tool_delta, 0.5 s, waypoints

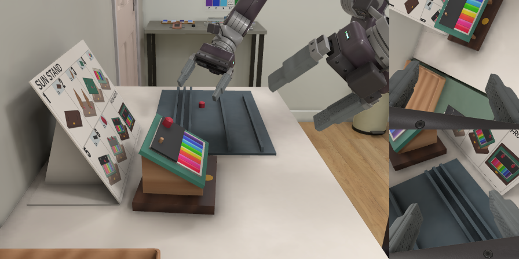R 13 321 1068, -48 65 -59, -87 -24 43, 94. L 154 190 573, -67 66 35, 74 64 20, 94. Base. Camera 443, 0 38 92, 100 -1 0

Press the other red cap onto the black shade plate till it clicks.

R333549404494490542501 L501500500500500500500 B500500500
